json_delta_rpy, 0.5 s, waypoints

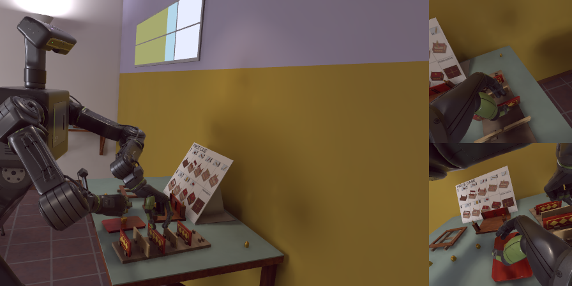R 305 21 79, 9 84 -53, 99 -1 15, 30, tips 15 25 124, 24 70 126, 6 70 126, -10 40 66, -22 39 60. L 452 -177 92, 12 -35 -93, -95 -33 0, 23, tips 15 -28 125, 23 -66 125, 6 -66 125, -10 -41 66, -22 -39 60. Base. Camera 389 -1193 535, 21 97 -15, 98 -20 10

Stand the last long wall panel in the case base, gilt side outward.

{"right": {"position": {"x": 0.1, "y": -0.5, "z": 0.2}, "thumb": {"thumb_x": 0.1, "thumb_y": -0.2, "thumb_z": 0.0}, "index": {"index_x": 0.5, "index_y": -0.2, "index_z": -0.2}, "middle": {"middle_x": 0.0, "middle_y": 0.3, "middle_z": -0.2}, "ring": {"ring_x": -0.1, "ring_y": -0.2, "ring_z": -0.6}, "little": {"little_x": 0.2, "little_y": 0.1, "little_z": 0.0}}, "left": {"position": {"x": 0.6, "y": -0.2, "z": -41.3}, "rotation": {"roll": -0.2, "pitch": -0.2, "yaw": 0.5}, "thumb": {"thumb_x": -0.3, "thumb_y": 0.2, "thumb_z": 0.0}, "index": {"index_x": -0.1, "index_y": -0.4, "index_z": 0.2}, "middle": {"middle_x": -0.3, "middle_y": 0.2, "middle_z": -0.1}, "ring": {"ring_x": 0.0, "ring_y": -0.1, "ring_z": 0.1}, "little": {"little_x": 0.2, "little_y": 0.1, "little_z": 0.0}}, "base": {"forward": 0.0, "left": 0.1, "turn_left": 0.0}}
